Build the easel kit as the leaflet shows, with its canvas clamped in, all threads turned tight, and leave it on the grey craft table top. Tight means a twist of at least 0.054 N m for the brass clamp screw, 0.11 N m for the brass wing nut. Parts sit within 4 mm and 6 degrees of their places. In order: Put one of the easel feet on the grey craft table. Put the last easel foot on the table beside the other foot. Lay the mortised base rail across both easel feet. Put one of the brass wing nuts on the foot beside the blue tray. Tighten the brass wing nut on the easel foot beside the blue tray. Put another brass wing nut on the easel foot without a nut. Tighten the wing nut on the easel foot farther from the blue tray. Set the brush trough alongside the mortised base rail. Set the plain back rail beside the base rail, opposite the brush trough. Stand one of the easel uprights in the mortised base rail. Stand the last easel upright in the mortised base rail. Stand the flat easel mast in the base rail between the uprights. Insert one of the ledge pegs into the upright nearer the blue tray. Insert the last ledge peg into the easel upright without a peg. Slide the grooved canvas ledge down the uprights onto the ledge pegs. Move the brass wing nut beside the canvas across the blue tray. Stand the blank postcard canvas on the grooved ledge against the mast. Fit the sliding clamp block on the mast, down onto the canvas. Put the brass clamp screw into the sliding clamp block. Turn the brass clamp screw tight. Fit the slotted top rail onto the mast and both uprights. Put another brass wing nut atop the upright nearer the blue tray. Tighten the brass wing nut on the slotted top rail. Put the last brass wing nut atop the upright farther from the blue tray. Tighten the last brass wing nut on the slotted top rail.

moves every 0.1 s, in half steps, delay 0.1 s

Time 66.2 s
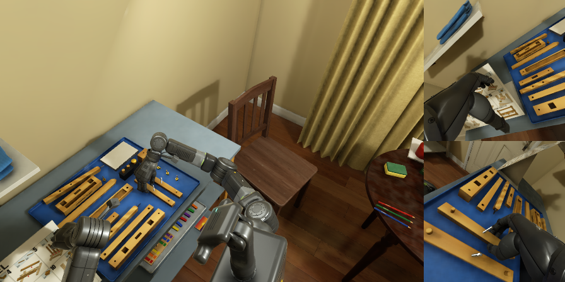C546 R446778446500600501444501417018t515532624i524565625m506565625r490540559l479539553e528754453 L413719351500600500590500457096t515512623i521394624m504394625r487393622l472396602e428706270

R501490497r500501498l500501499
R502478499
R507454506500504500500
R513434518500508500500i497485495r499501499l500501499
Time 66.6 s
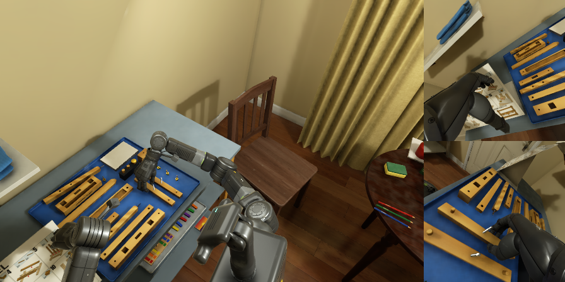C546 R446776446500600500444501417018t515532624i524565625m506564625r490541557l479540552e527753453 L413719351500600500590500457096t515512623i521394624m504394625r487393622l472396602e428706270

R527426543500516500500
R540436565499522498500
R552462586499524498500t503529488r500502499
R557488597499522498500e547478520
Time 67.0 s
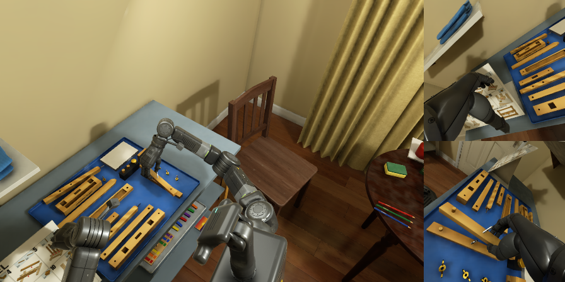C546 R452763456501600500434501425018t515532624i523565625m506564625r490542556l478541551e530747455 L413719351500600500590500457096t515512623i521394624m504394625r487393622l472396602e428706270

R559514602500516500500
R559528602501512502500
R559536601
R554536596501504502500
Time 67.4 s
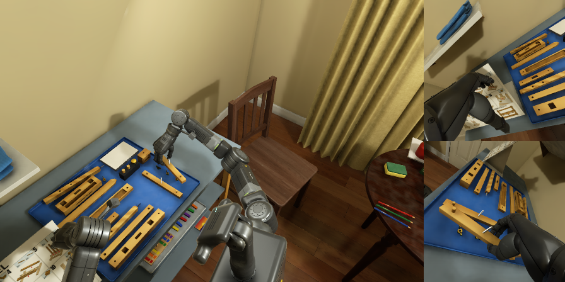C546 R464767477500600499426500432018t515532624i523565625m506564625r490543556l478541551e539744459 L413719351500600500590500457096t515512623i521394624m504394625r487393622l472396602e428706270

R547536582
R536534563
R521526534
R509520514
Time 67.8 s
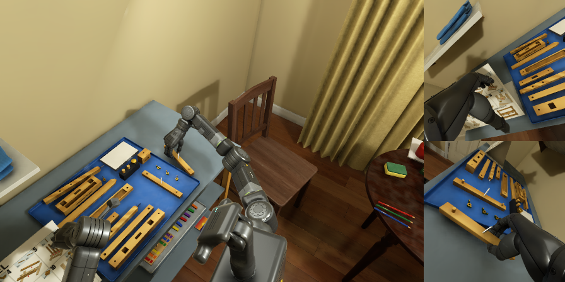C546 R472774493500600499426499433018t515532624i523565625m506564625r490543556l478541551e540743459 L413719351500600500590500457096t515512623i521394624m504394625r487393622l472396602e428706270

hold
hold
R501496497t502529488
hold
hold
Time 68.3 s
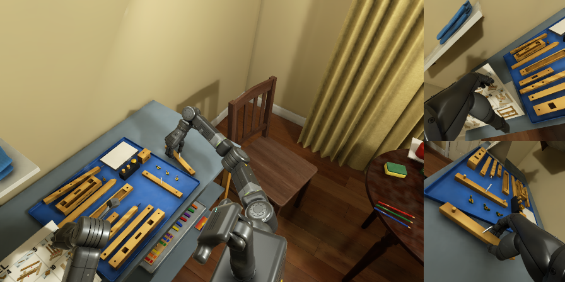C546 R473776494500600500426500433018t515532624i523565625m506564625r490543556l478541551e540743459 L413719351500600500590500457096t515512623i521394624m504394625r487393622l472396602e428706270

hold
hold
R500496496
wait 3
R503506496498498501500
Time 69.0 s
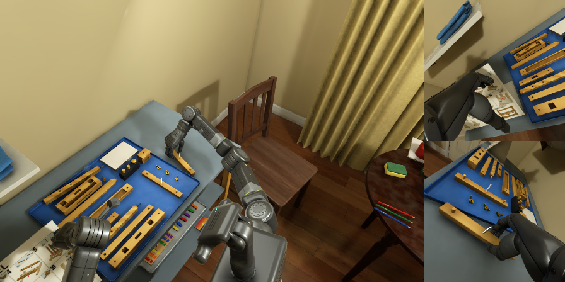C546 R473776494500600500426500433018t515532624i523565625m506564625r490543556l478541551e540743459 L413719351500600500590500457096t515512623i521394624m504394625r487393622l472396602e428706270

R504516498496494502500
R504516498
R501504497498498501500
Rt501529488
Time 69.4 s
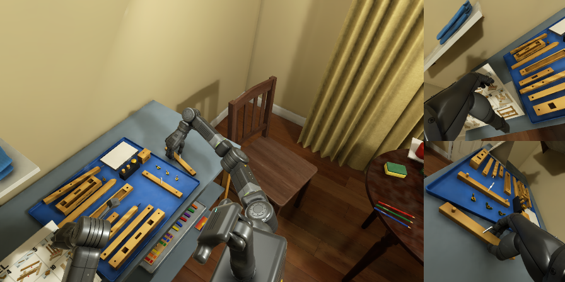C546 R473779494499600498428498431018t515532624i523565625m506564625r490543556l478541551e539744459 L413719351500600500590500457096t515512623i521394624m504394625r487393622l472396602e428706270

hold
hold
Rt501515495i499492498m500492497
Rt501500500i500501500m500499500
Rt500499500m500501500
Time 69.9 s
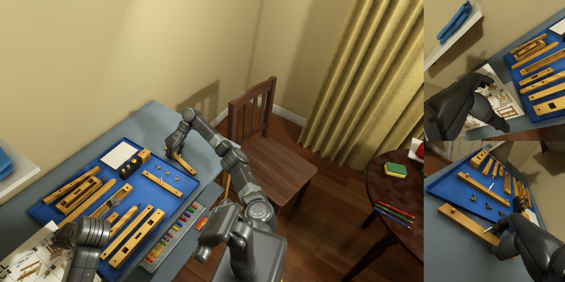C546 R473779494499600498428498431019t514531624i523565625m506565625r490543556l478541551e539744459 L413719351500600500590500457096t515512623i521394624m504394625r487393622l472396602e428706270

Rt500499500i500502500m500501500
R503498496t500499500i500502500m500502500
Rt500498500i500503500m500502500
Rt500492500i500505500m500506500r500498504l500500502
R501496497501500502500t500493500m500504500r500499503l500499503
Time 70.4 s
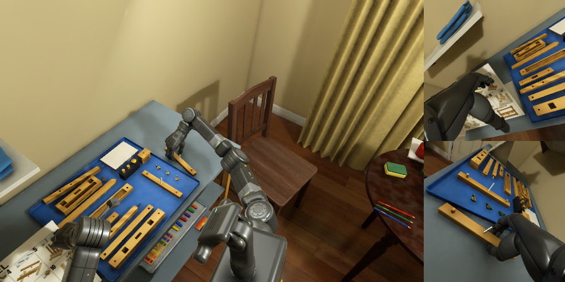C546 R473779494499600498428498431025t514529624i523568625m506568626r490543556l478541551e539744459 L413719351500600500590500457096t515512623i521394624m504394625r487393622l472396602e428706270

Rt501496500i501501500r500498507l501498506
hold
R501494497m501500500r500500504l500500503
R501490497r500500502l500500502
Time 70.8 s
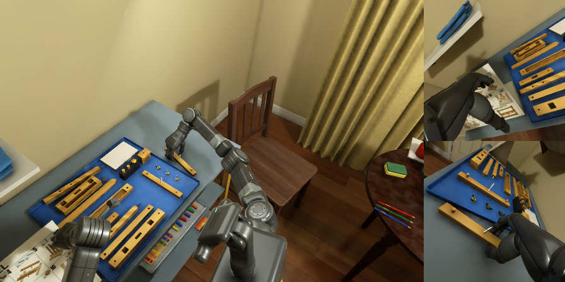C546 R473779494498600498428497431034t515522624i524571625m506571626r490541563l479539557e539744459 L413719351500600500590500457096t515512623i521394624m504394625r487393622l472396602e428706270

R501476497r500500502l500500502
R501454497
R496436491500498500500
R487424477502496499500r500500501
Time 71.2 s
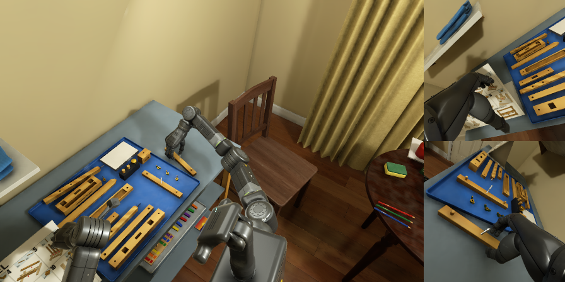C546 R473775494498600498428497431034t515522624i524571625m507571626r490541565l478539559e539743459 L413719351500600500590500457096t515512623i521394624m504394625r487393622l472396602e428706270

R473432453502492499500
R459452427502488499500e490496498
R451476406502486499500
R449490396502486499500
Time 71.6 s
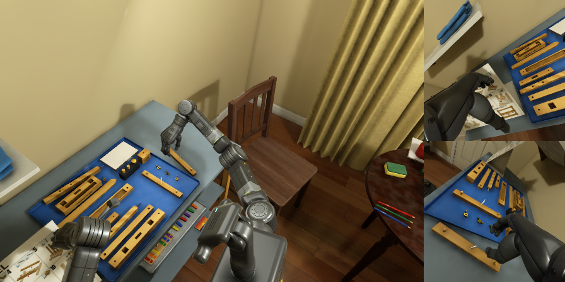C546 R468763486499600499431498427034t515522624i524571625m507571626r490541566l478539559e537740459 L413719351500600500590500457096t515512623i521394624m504394625r487393622l472396602e428706270

R449496391500484500500
R451498395500484500500
R458498411500486500500
R469498435500490500500
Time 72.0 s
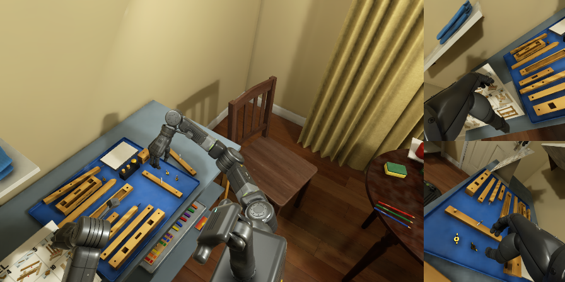C546 R457762465500600500439500420034t515522624i524571625m507571626r490541566l478539559e533744457 L413719351500600500590500457096t515512623i521394624m504394625r487393622l472396602e428706270

R484498461500494500500
R494498483
hold
hold
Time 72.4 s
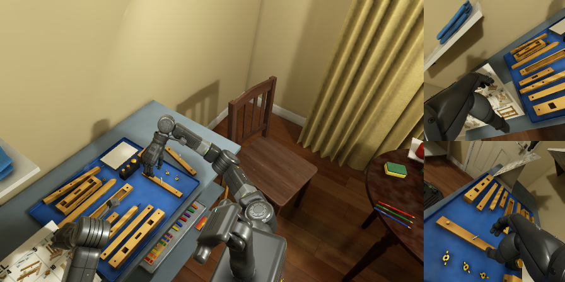C546 R453762456500600500443500417034t515522624i524571625m507571626r490541566l478539559e529745456 L413719351500600500590500457096t515512623i521394624m504394625r487393622l472396602e428706270

R501496497
R501498497i500501500m500499500
R501508497t500501500i500499500
R501524497500498500500
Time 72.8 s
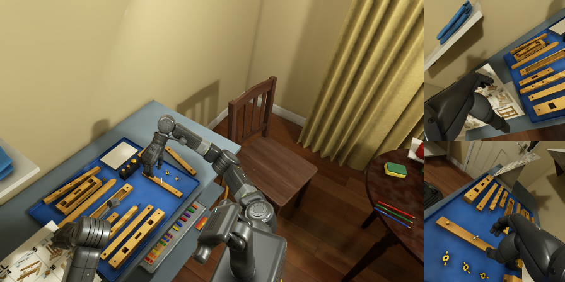C546 R453762456500600500443500418034t515522624i524571625m507571626r490541566l478539559e529745456 L413719351500600500590500457096t515512623i521394624m504394625r487393622l472396602e428706270

R502540499
R502550499
R501552497
R501546497
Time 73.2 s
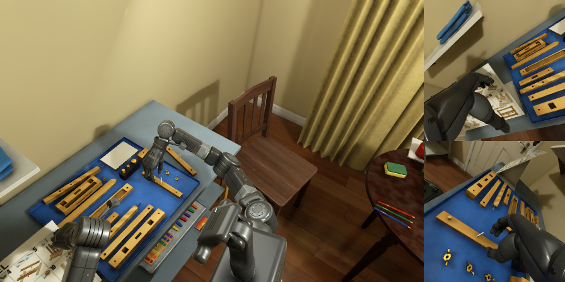C546 R453771456500600500444500417032t515523624i524570625m507571626r490541566l478539559e531749456 L413719351500600500590500457096t515512623i521394624m504394625r487393622l472396602e428706270

R501534497
R502522499
R502510499
hold
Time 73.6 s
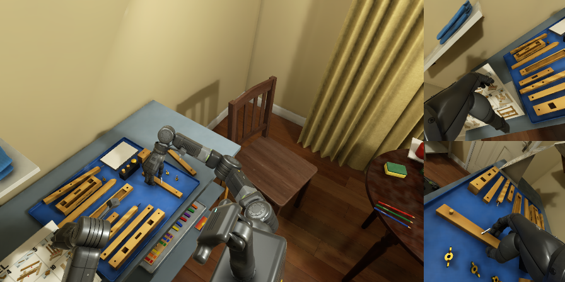C546 R453778456500600500444500417032t515523624i524570625m507570626r490541566l478539559e532752455 L413719351500600500590500457096t515512623i521394624m504394625r487393622l472396602e428706270

R501498497
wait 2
Rt500505500i500496500m500494500
hold
Rt500505500i500496500m500494500
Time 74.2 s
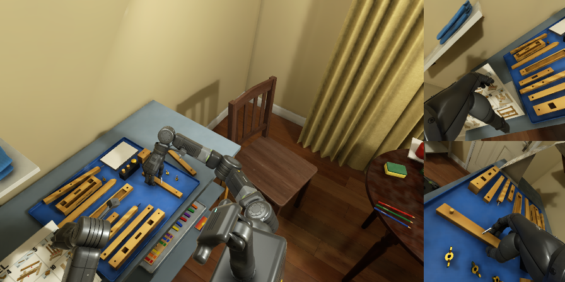C546 R453778456500600500444500417027t515526624i524568625m507567626r490541566l478539559e533753455 L413719351500600500590500457096t515512623i521394624m504394625r487393622l472396602e428706270

Rt500504500i500496500m500494500
Rt499500500i500496500m500499499
Ri500496500
Rt500507498i500499499m499495498
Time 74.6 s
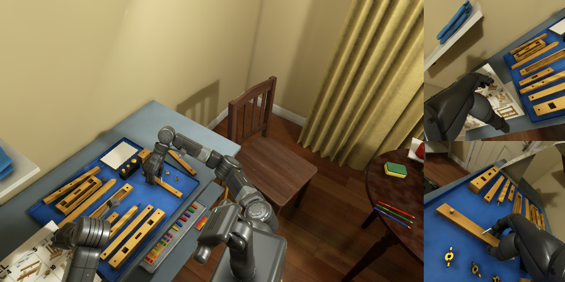C546 R453778456500600500444500417022t515527625i524564625m507564626r490541566l478539559e533753455 L413719351500600500590500457096t515512623i521394624m504394625r487393622l472396602e428706270

Rt502520494i499494498m499490497r500500498l501500498
Rt503530489i498489496m499485494r500500497
Rt503531487i498486495m499484493l501500497
Rt503530488r500500497
